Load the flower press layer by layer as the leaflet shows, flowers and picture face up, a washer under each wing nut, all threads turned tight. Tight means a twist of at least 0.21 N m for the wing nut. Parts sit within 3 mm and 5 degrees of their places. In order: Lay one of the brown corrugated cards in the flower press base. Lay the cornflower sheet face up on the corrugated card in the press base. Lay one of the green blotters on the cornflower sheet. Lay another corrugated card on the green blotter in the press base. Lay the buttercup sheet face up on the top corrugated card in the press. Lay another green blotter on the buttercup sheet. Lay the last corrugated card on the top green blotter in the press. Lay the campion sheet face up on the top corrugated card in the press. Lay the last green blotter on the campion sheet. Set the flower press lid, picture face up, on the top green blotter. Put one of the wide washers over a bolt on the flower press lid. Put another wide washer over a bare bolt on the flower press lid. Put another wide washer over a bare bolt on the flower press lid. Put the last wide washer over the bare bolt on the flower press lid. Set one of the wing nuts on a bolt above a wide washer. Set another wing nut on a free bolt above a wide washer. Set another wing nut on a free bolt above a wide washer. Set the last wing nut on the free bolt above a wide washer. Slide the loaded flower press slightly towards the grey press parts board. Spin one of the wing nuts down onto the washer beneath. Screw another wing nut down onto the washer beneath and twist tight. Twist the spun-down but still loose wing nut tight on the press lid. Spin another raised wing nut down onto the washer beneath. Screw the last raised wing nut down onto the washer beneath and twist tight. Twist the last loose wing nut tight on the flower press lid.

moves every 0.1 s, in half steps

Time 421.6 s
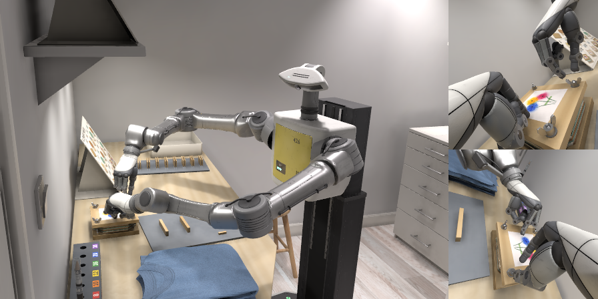C517 R413666634499600497469497405006t516534634i517567635m507547580r489543571e460618737 L409675602465586537582547468000t522453587i518445635m507453581r489456571e525638534

R502532501498506499500
R502534501500506500500
R500526500
R499516497
hold
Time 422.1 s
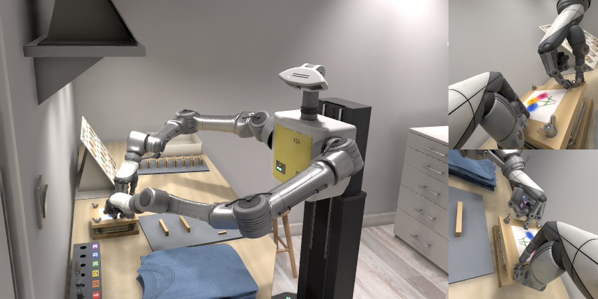C517 R413673634499600496466496406006t516534634i517567635m507547580r489543571e461620738 L409675602465586537582547468000t522453587i518445635m507453581r489456571e525638534

hold
R500502500500506500500t500501500i500499500
R500502500500514500500t501504500i501496500
R499502497500522500500
R499502497500526500500t500504500i500496500
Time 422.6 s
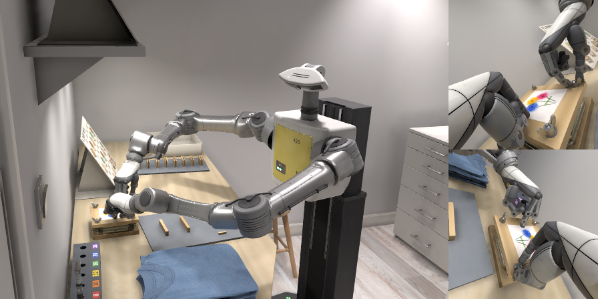C517 R413673634498600497457496410003t516536634i517564635m507547580r489543571e462621738 L409675602465586537582547468000t522453587i518445635m507453581r489456571e525638534

R501502498500528500500t500499500i500496500
R501502496500530500500t500503499i500498499
R499502497500532500500t501510497i502491497m500500498r500500498
R499502497500534500500t502518494i503485494m500500496r500500497
R501502498500534500500t502519493i503483493r500500497
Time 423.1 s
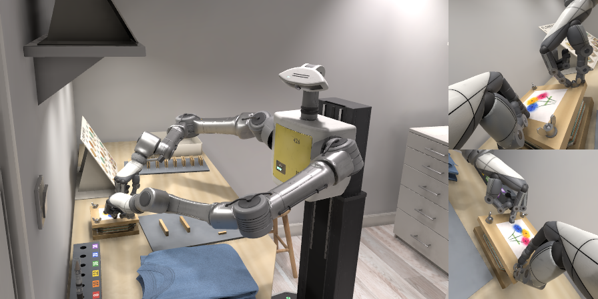C517 R413673634498600497431496428001t516537634i518562635m507547577r489543569e462625738 L409675602465586537582547468000t522453587i518445635m507453581r489456571e525638534

R501502498500534500500t502519494m500500497r500500497
R501502496502534501500t502518494m500500497r500500497
R501502496502534501500t502518494m500500497r500500497
R501502498500534500500t502518494m500500497r500501497
R501502496500534500500t502518494m500500497r500501497
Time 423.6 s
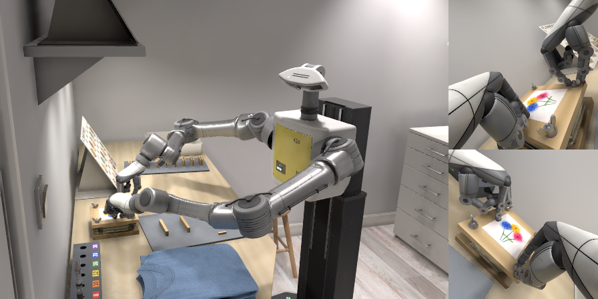C517 R413673634497600498411496454000t516538634i518562635m507547572r489544564e461630734 L409675602465586537582547468000t522453587i518445635m507453581r489456571e525638534

R501502496502534501500t502518494m500500497r500501497e489510473
R501502496502532501500t502518494m500500497
R501502496501532498500t502518494m500501497r500501498
R501502498501534498500t502518494
R499502496502534501500t502518494m500501499r500502499
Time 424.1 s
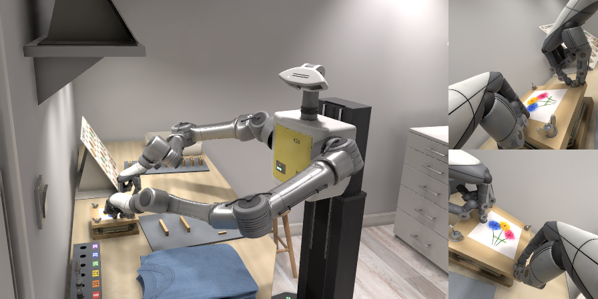C517 R413673634496600499401496483001t516538634i519562635m507548568r489545560e458633727 L409675602465586537582547468000t522453587i518445635m507453581r489456571e525638534

R499502496502534501500t502518494m500501499 Li500504498
R501502496501534498500t502518494
R501502496501534498500t502518494
R499502496502534501500t502518494
R499502496502534501500t502518494e489508458
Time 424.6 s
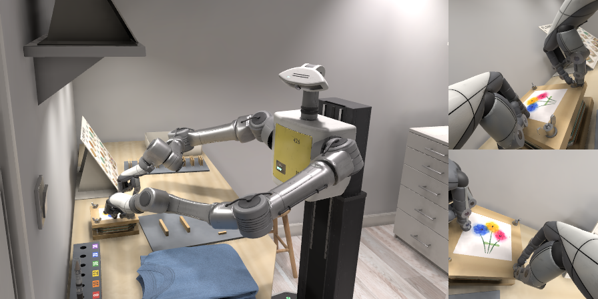C517 R413673634496600500401496512001t516537634i519562635m507549567r489547560e456637718 L409675602465586537582547468000t522453587i518445635m507453581r489456571e525638534

R501502496501534498500t502519493
R501502496501532498500e489496464
R499502497502520501500
hold
R499502497501502498500
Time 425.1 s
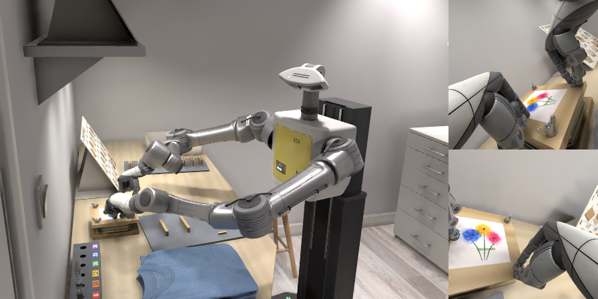C517 R413673634496600501406496533001t516538634i519562635m507549567r489547560e454637712 L409675602465586537582547468000t522453587i518445635m507453581r489456571e525638535

hold
hold
Re497492497
R499502496e491466501
Re486436504
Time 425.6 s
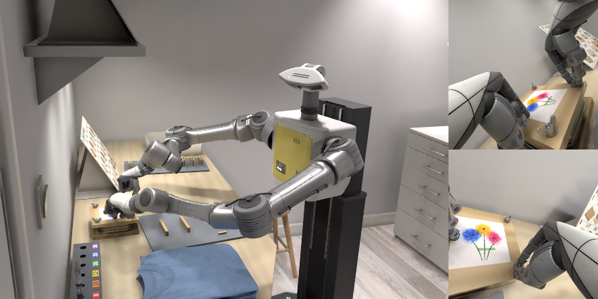C517 R414673634496600501406496533001t516538634i519562635m507549567r489547560e453634712 L409675602465586537582547468000t522453587i518445635m507453581r489456571e525638535

Re485418505
Re487418500
Re491418497
Re493422491
Re496424488 Le497504508
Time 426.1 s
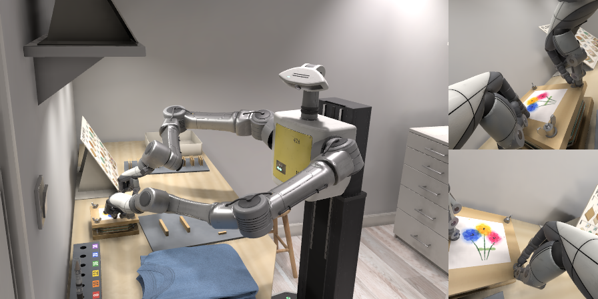C517 R414673634496600501406496533001t516538634i519562635m507549567r489547560e451612713 L409675602465586537582547468000t522453587i518445635m507453581r489456571e525638535

R499502497e498434487
Re500460489
hold
hold
R499502497500514500500
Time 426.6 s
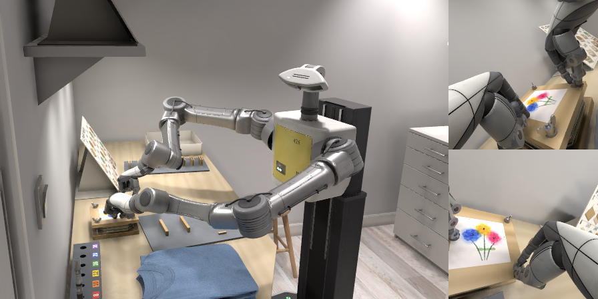C517 R413673634497600501406496534001t516538634i519562635m507549567r489547560e450603711 L409675602465586537582547468000t522453587i518445635m507453581r489456571e525638534

R499502497500526500500
R499502496500530500500
R499502497501532498500
R499502497501532498500
R499502497500534500500
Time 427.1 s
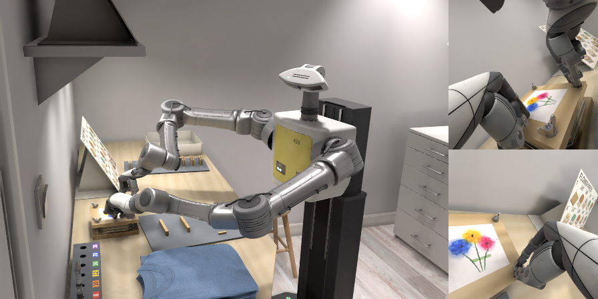C517 R414673634497600502418497557001t516538634i519562635m507549567r489547560e449604705 L409675602465586537582547468000t522453587i518445635m507453581r489456571e525638534

R499502496502532501500 Li501505498
R499502497503530499500e496492464
R499502497500520500500
Rt502519494
Rt502519494 Li500505498
Rt502519494
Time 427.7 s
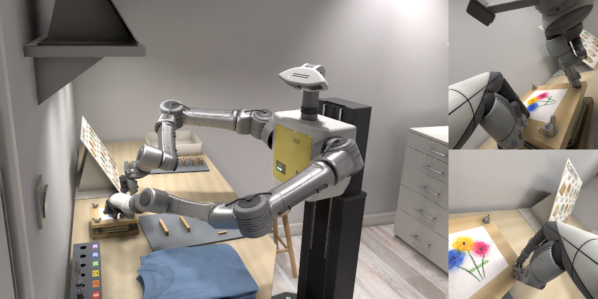C517 R414673634497600502430496571002t516537634i520561635m507549567r489547560e448604700 L409675602465586537582547469000t522453587i518445635m507453581r489456571e525638534

R499502496501502498500t502519494
R499500496501488498500t501514496i499488496m500499503r500499502
R499498497500476500500t500505498i498497499m500498508r500497507
R499492497500478500500t500498500i498504501m499501509r500498507
R501484498500484500500t499497500i498505501m499500509r500499506
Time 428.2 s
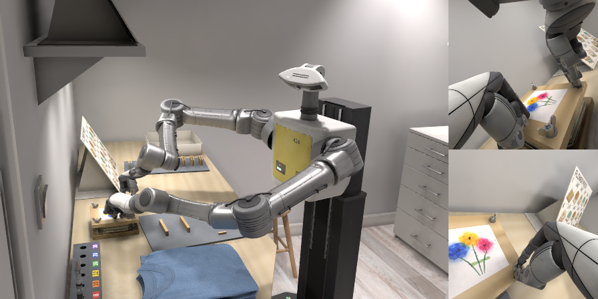C517 R414672634497600502420496560003t516536634i518563635m507547575r489544566e449603703 L409675602465586537582547468000t522453587i518445635m507453581r489456571e525638534

R499472497500490500500i498505500r500499505
R498468499500492500500m500499503
R500480500500472500500e507480524
R500496500500450500500i499500500e511482542
R500500500500440500500t500501500i500499500
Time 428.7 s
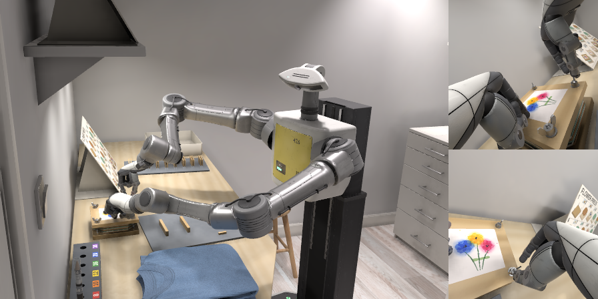C517 R414667634497600502411496545007t516534634i517567635m507547580r489543571e450598709 L409675602465586537582547468000t522453587i518445635m507453581r489456571e525638534

R500500500501436498500
R498502499498436499500
R498502499498436499500
R500500500498436499500
R500502500498436499500
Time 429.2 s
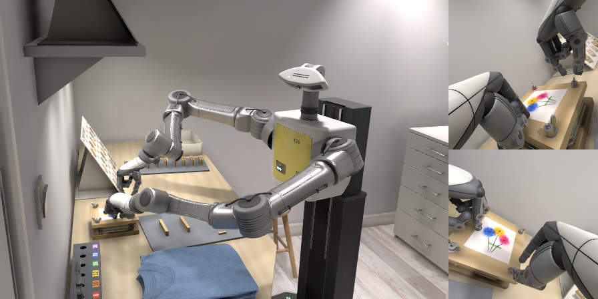C517 R414666634497600500402497481006t516535634i517566635m507547580r489543571e455597725 L409675602465586537582547468000t522453587i518445635m507453581r489456571e525638534

R498502499498436499500e521488542
R498502499498436499500
R499500497498438499500
R498500499498438499500
R498500499500436500500
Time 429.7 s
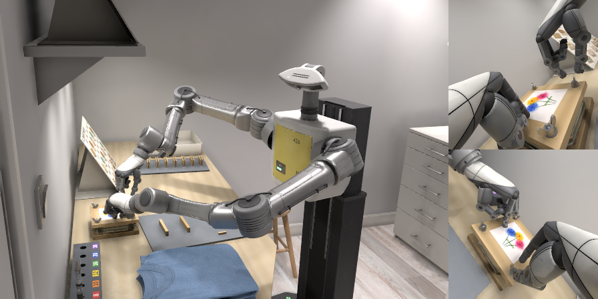C517 R414667634497600498430497429006t516535634i517566635m507547580r489543571e460594734 L409675602465586537582547468000t522453587i518445635m507453581r489456571e525638534

R498500499501436498500
R496500499499438497500 Li500504498
R496500499498438499500
R497500497500438500500
R501500496502438501500
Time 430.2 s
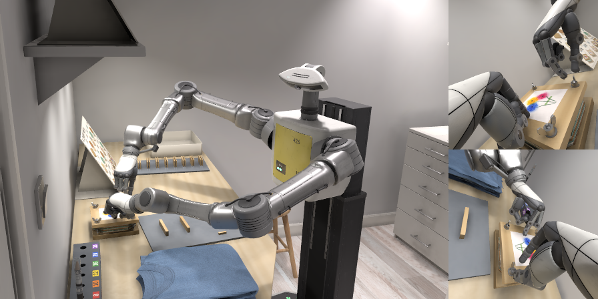C517 R413667634499600497481496402006t516535634i517566635m507547580r489543571e460589731 L409675602465586537582547468000t522453587i518445635m507453581r489456571e525638534

R501500496501436498500
R501500496501434498500
R501500498501436498500e476534455
R501502498501436498500
R501502498503436499500
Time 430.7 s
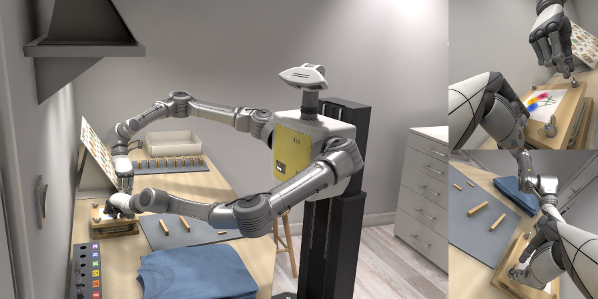C517 R413666633500600496534496406006t516535634i517566635m507547580r489543571e454598721 L409675602465586537582547468000t522453587i518445635m507453581r489456571e525638534

R500502500503436499500
R500500500503436499500e477520426
R501502498503436499500
R499502497504438499500
R500504500504442499500
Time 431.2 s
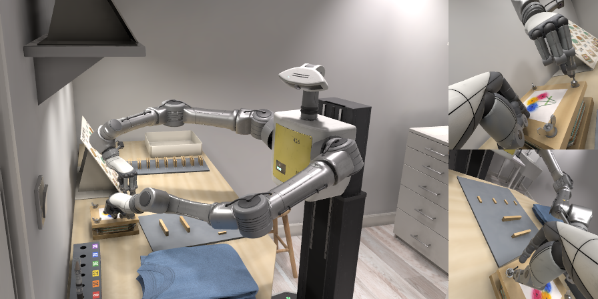C517 R414666633503600496584496447006t516535634i517566635m507547580r489543571e449604704 L409675602465586537582547468000t522453587i518445635m507453581r489456571e525638534

R500502500504462501500
R499502502504486501500
hold
hold
hold
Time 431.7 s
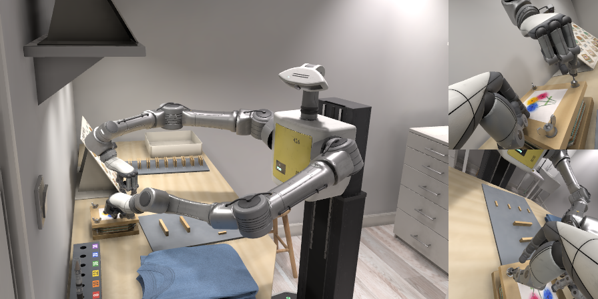C517 R414666633503600498592497462006t516535634i517566635m507547580r489543571e448605699 L409675602465586537582547468000t522453587i518445635m507453581r489456571e525638534

R502518501501484498500e497504473
R504534501501470498500e495516460
R503534499503478499500
R501526498
R500516500
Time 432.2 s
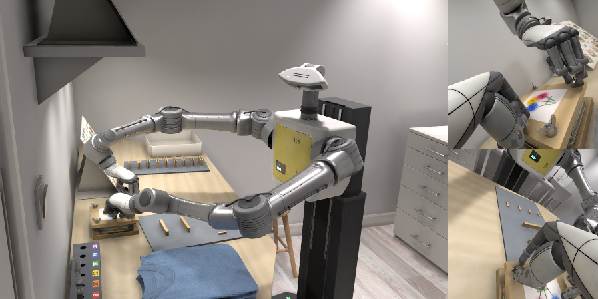C517 R414672633504600499597496475006t516534635i517566635m507547580r489543571e448608693 L409675602465586537582547468000t522453587i518445635m507453581r489456571e525638534

hold
hold
R500504500500506500500i500497500
R500504500498514499500i500496500
R500504500498518499500i500495500
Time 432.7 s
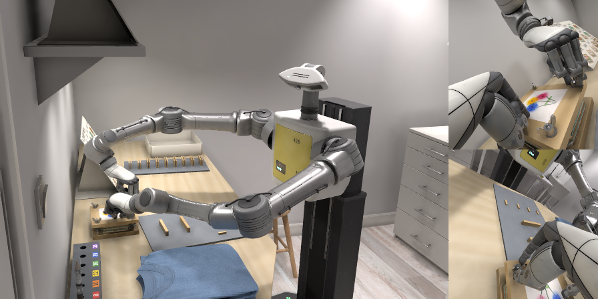C517 R414673633503600499596497472006t516534635i517565635m507547580r489543571e448608695 L409675602465586537582547468000t522453587i518445635m507453581r489456571e525638534

R500504500500522500500i500495500
R499504502500530500500i500495500
R499504502500536500500t500502500i500497500
R499504502500536500500t501509498i501493498m500500499r500500499e504492536
R500504500499536497500t502516495i503486494m500500496r500500497
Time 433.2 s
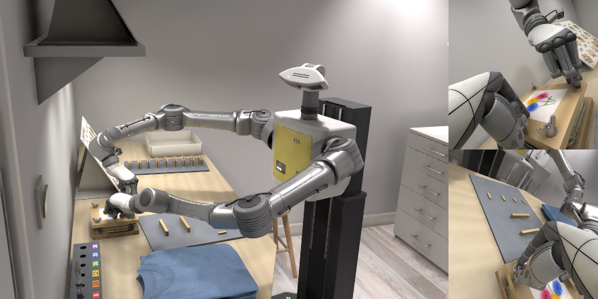C517 R414673633502600498584497446004t516534635i517561636m506547580r489543571e449607704 L409675602465586537582547468000t522453587i518445635m507453581r489456571e525638534

R500504500499538497500t502521493i503481492
R499504502498538499500t502520493i503483492m500500497r500500497
R499504502500538500500t502521493i503482492m500500497r500500497
R497504501501540498500t503522493m500500497r500500497
R499504504499540497500t502523493m500500497r500500497e512488538
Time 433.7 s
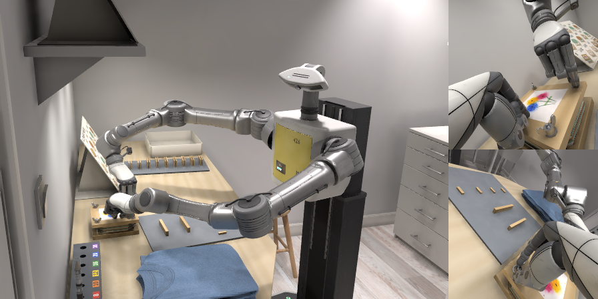C517 R414673633502600498563497422004t515532635i520558635m507547574r489543566e451605713 L409675602465586537582547468000t522453587i518445635m507453581r489456571e525638534

R499504504498542499500t503524493i501483493m500500497r500501497
R500504506498546499500t503524493m500500497r500501497
R500506506499546497500t503525492m500500497
R498506506499536497500t503525492m500500497r500501498
Rt503525492m500501498
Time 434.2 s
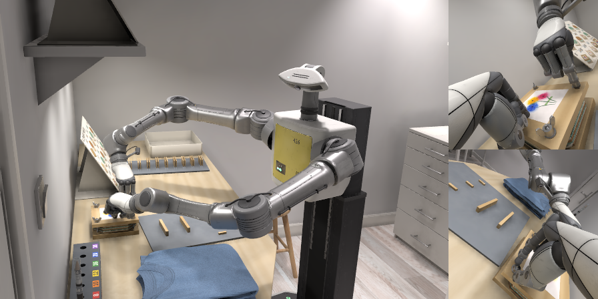C517 R414673633501600497543496410005t515532635i524559636m507547569r489545562e453602720 L409675602465586537582547468000t522453587i518445635m507453581r489456571e525638534

Rt503524493m500501498r500502499
R499506504500520500500t502523493
Rt502523493
Rt502523493i496481492
R501504503500516500500t502522493 Li501505498
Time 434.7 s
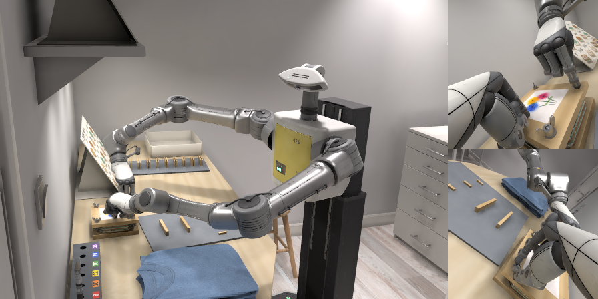C517 R414673633502600496542496409004t516534635i525560636m507548568r489546561e453602720 L409675602465586537582547468000t522453587i518445635m507453581r489456571e524638534

R501504503500502500500t501513496i495490495m500500503r500499502
R501502503502488501500t499495499i493508499m500499506r500497507e498498489 L500528494
R499496502502490501500t497483499i492523499m500499511r500499508 L502496494i500505498
R497486501502496501500t497481499i493526500m500499508r500499506 L502456494
R499470497499500502500t498486499i495525499m500500506r500499504 L506422496498500495500
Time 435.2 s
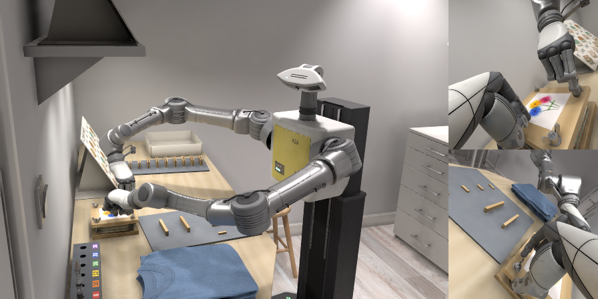C517 R413671633502600497554496416032t513517634i516584635m507547578r489544569e452602717 L408669602467587536584545468000t522453587i519451633m507453581r489456571e524634533

R506458500t499496500i498509500r500499503 L514412490493500495500i499500500
R509442510499508502500i500500501 L524424481487502489500i500499500e494386481
R508432520500514500500 L530440470481506483500e496368486
R507438534502524501500t500501500i501497500 L532448463475506481500i500498501
R508450543502532501500 L534452463474506478500
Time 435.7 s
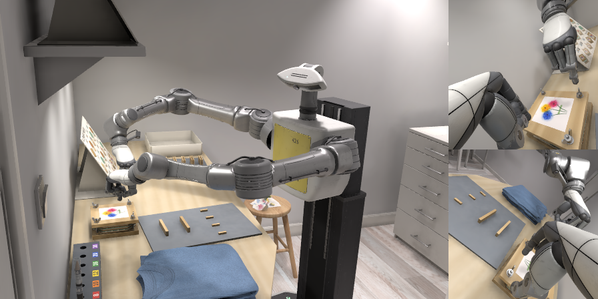C517 R414656639501600498541498409035t513516634i516586636m507547580r489543572e456594725 L415652594480595522587528460000t522453587i519451634m507453581r489456571e524606528

R510458548502534501500 L534454463474506478500
R510458548502534501500 L534452463474508478500i499498501
R510458548502536501500 L534452463474508478500
R510460548503536499500 L534456465478506479500
R510458548502534501500 L523472478486504486500
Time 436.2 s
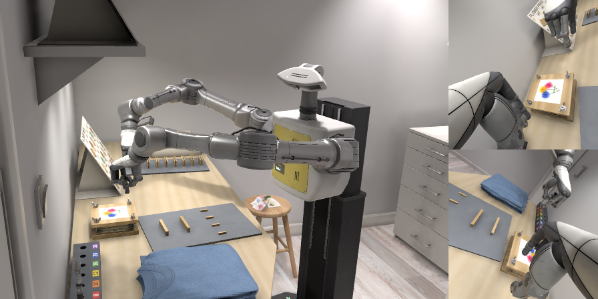C517 R416645653500600499509499400034t513516634i516586636m507547580r489543572e467585742 L424641583499600502587502452000t522453587i519449634m507453581r489456571e526587530

R509460546502532501500
R507476528500520500500
hold
L501500498
hold
